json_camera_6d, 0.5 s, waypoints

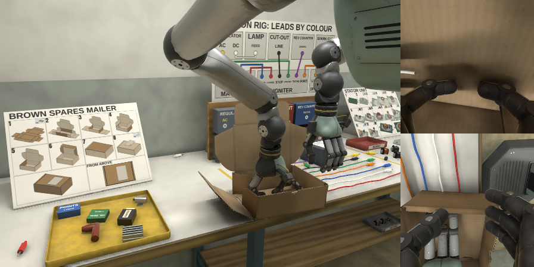R 361 87 840, 1 97 25, 42 22 -88, 46, tips 0 -33 145, 23 30 147, 0 30 147, -23 30 146. L 214 195 878, 6 91 41, -95 18 -26, 22, tips 0 21 129, 23 -103 129, 0 -19 130, -23 -103 129. Base. Camera 416, -1 -97 -25
{"right": {"position": [0.361, 0.087, 0.840], "rotation": [0.907, -0.116, 0.405, 0.421, 0.220, -0.880], "gripper": 0.046, "thumb": [0.000, -0.033, 0.145], "index": [0.023, 0.030, 0.147], "middle": [0.000, 0.030, 0.147], "ring": [-0.023, 0.030, 0.146]}, "left": {"position": [0.214, 0.195, 0.878], "rotation": [0.307, 0.372, -0.876, -0.950, 0.180, -0.256], "gripper": 0.022, "thumb": [0.000, 0.021, 0.129], "index": [0.023, -0.103, 0.129], "middle": [0.000, -0.019, 0.130], "ring": [-0.023, -0.103, 0.129]}, "base": [0.000, 0.000, 0.000]}

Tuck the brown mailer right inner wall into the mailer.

{"right": {"position": [0.365, 0.088, 0.844], "rotation": [0.979, 0.040, -0.198, -0.202, 0.241, -0.949], "gripper": 0.045, "thumb": [0.000, -0.033, 0.145], "index": [0.023, 0.031, 0.147], "middle": [0.000, 0.030, 0.147], "ring": [-0.023, 0.030, 0.147]}, "left": {"position": [0.215, 0.200, 0.879], "rotation": [0.312, 0.373, -0.874, -0.948, 0.184, -0.260], "gripper": 0.027, "thumb": [0.000, 0.026, 0.132], "index": [0.023, -0.107, 0.125], "middle": [0.000, -0.020, 0.130], "ring": [-0.023, -0.102, 0.129]}, "base": [0.000, 0.000, 0.000]}
